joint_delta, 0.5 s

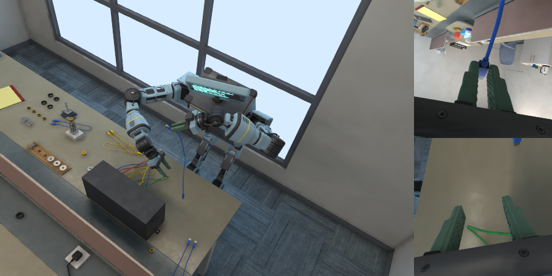R joints 122 38 -105 98 126 -50 116, 496 -56 143, -14 64 -75, 96 28 6, 50. L joints 154 33 -85 92 116 -52 7, 532 5 560, 43 -75 -50, 87 50 0, 13. Torso joints 382. Base. Camera 1348 581 1568, -62 -31 -72, -55 82 12

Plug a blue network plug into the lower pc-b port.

L500500500500500500500487
